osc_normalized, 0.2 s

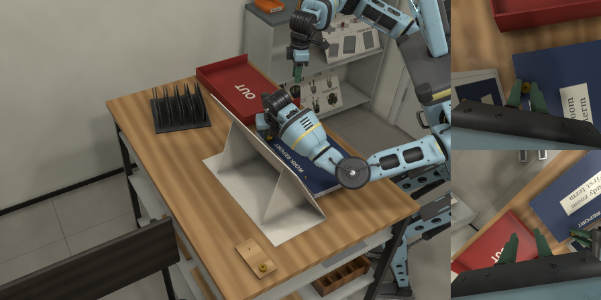R 538 -127 178, 0 1 -100, -14 99 1, 33. L 619 56 41, 6 -35 -94, -98 -19 1, 19. Base. Camera 646 1237 1020, 8 -74 -66, -99 -11 0

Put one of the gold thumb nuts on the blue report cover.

[0.000, 0.000, 0.000, 0.000, 0.000, 0.000, 0.40, 0.008, -0.016, 0.000, 0.003, 0.002, 0.003, 1.00, 0.000, 0.000, 0.000]
